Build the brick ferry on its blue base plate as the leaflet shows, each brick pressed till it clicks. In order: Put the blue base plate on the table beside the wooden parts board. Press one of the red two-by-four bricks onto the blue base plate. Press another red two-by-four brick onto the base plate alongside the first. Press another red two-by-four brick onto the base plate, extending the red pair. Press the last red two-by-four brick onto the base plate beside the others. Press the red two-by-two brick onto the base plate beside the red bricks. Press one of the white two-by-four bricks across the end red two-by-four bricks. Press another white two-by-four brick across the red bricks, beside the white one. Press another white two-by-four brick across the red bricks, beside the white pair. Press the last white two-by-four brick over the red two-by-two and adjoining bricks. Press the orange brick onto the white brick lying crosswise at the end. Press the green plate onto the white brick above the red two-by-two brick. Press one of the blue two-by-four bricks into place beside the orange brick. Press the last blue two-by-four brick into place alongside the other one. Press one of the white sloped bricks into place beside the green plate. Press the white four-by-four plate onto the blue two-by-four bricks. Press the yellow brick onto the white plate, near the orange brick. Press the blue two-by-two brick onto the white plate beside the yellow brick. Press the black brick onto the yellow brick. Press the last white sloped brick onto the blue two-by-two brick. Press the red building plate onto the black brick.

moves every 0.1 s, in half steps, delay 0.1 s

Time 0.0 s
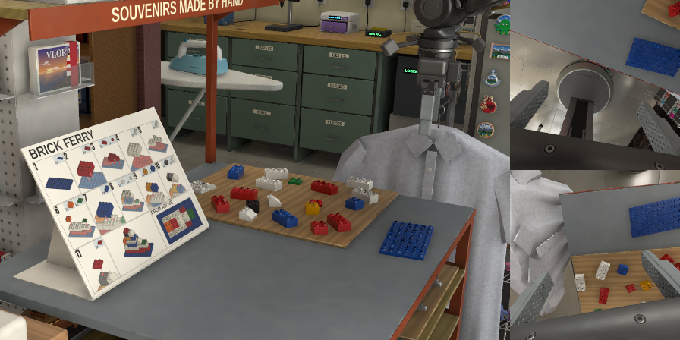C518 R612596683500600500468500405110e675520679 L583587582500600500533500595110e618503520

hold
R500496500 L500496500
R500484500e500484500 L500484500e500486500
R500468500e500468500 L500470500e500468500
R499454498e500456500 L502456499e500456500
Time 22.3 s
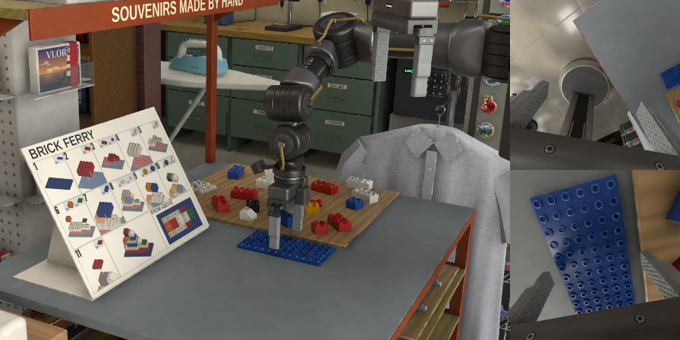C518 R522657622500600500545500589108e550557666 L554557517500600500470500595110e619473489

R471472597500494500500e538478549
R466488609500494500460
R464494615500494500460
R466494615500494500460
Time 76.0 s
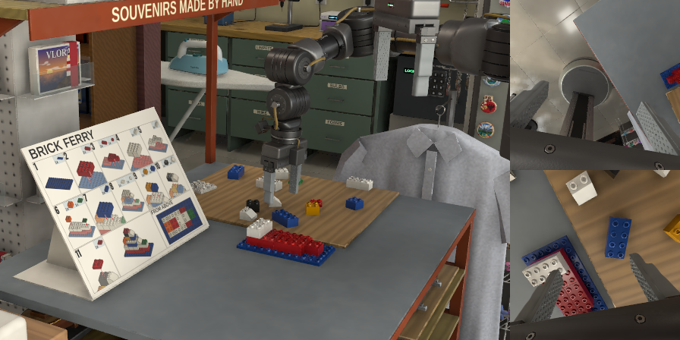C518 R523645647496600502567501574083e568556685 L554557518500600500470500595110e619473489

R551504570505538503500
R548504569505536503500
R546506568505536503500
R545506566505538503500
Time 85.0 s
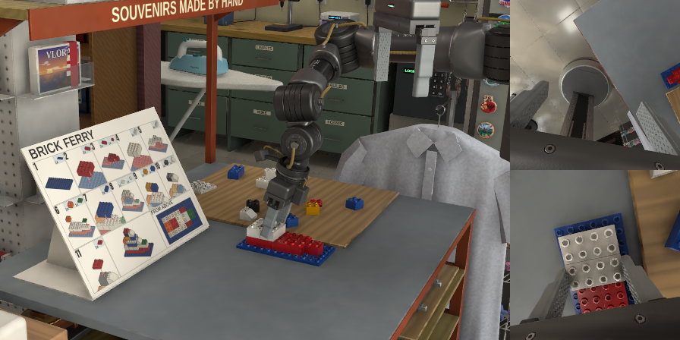C518 R515657622476596512544500590062e550562665 L554557517500600500470500595110e619473489

R502498499
R502492499
R501470502
R498446509500500500508
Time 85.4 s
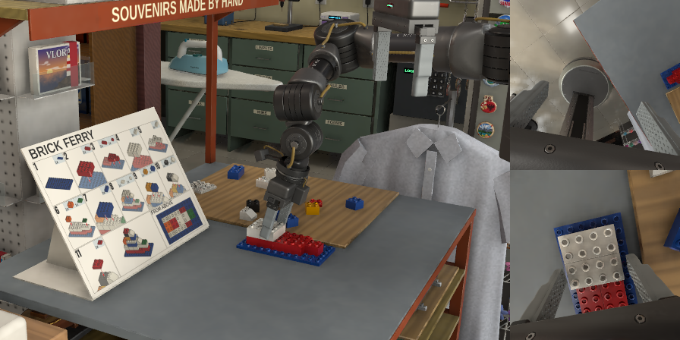C518 R515656622477597511544500590075e550561665 L554557517500600500470500595110e619473489

R500436534500504500500e519456530
R503442560500510500500e534452542
R505466586500518500500e545468553
R506490603499522498500e556492560
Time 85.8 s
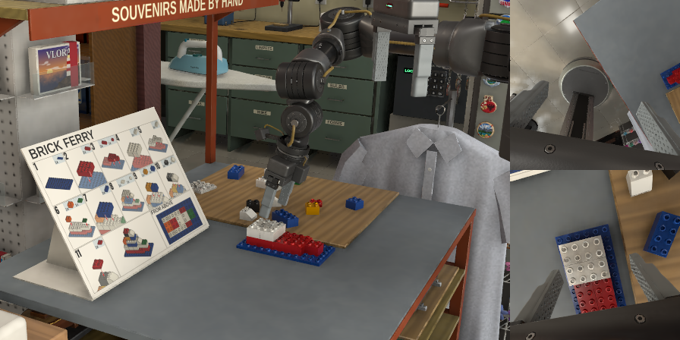C518 R515644631477597512548500588083e556553673 L554557517500600500470500595110e619472489

R505504611499524498500e562502559
R505506613500528500500
R506508611500530500500
R507506613502532499500
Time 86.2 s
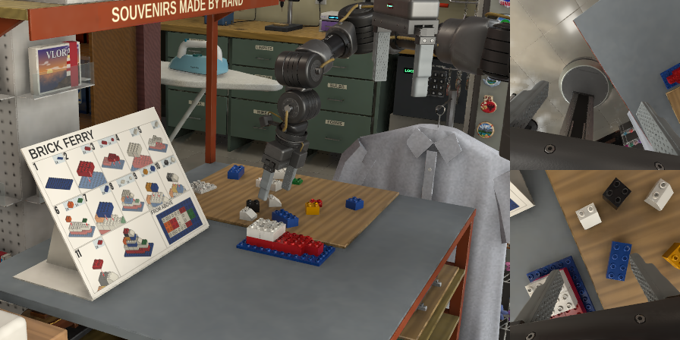C518 R516644653480597516563500578083e568554685 L554557518500600500470500595110e619473489

R506508611502532501500
R506508611501532502500
R506508611500534500500
R506508611500534500500
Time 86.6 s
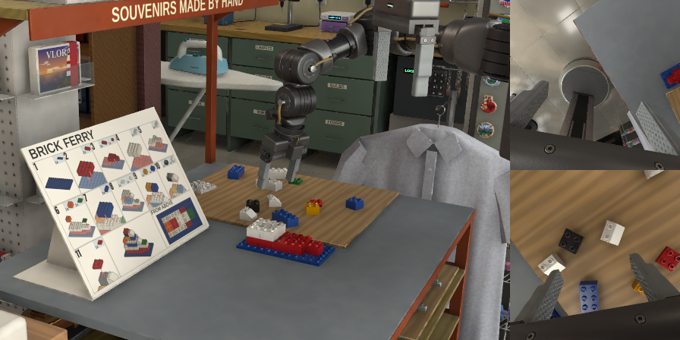C518 R518646676484597520579500561083e577556691 L554557517500600500470500595110e619473489

R506508611502534499500
R506508609502534499500
R506506611501534502500
R506508609501530502500
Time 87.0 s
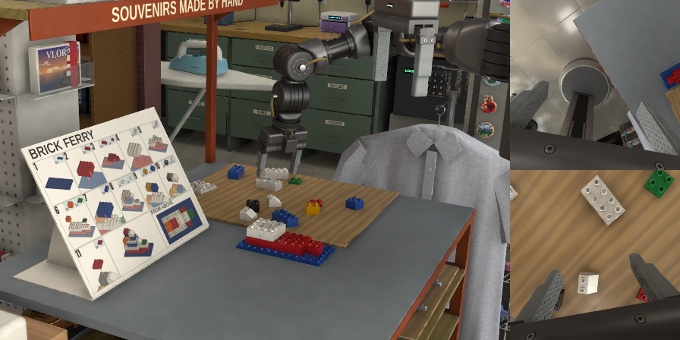C518 R519648702491597523593500537083e581557693 L554557517500600500470500595110e619473489

R506508609502528499500
R505508607502526499500
R506508609500524500500
R505512605500522500500
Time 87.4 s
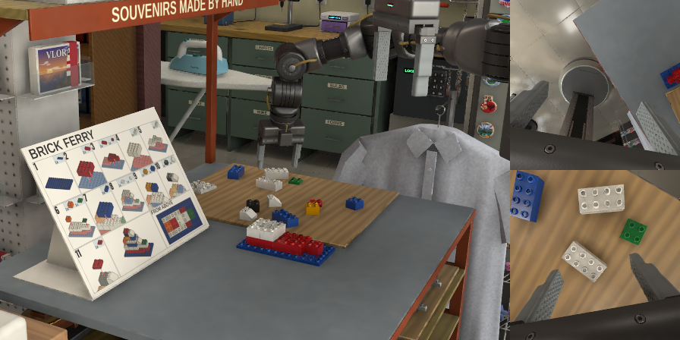C518 R520650722495597525598500521083e577559691 L554557518500600500470500595110e619473489

R503516587502516501500
R503520564502510501500
R500514535
R498506513
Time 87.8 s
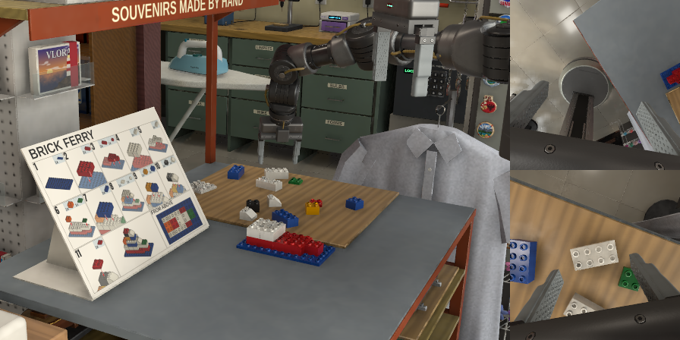C518 R521653738497597525599500511083e569565684 L554557518500600500470500595110e619473489

hold
hold
hold
R498514501
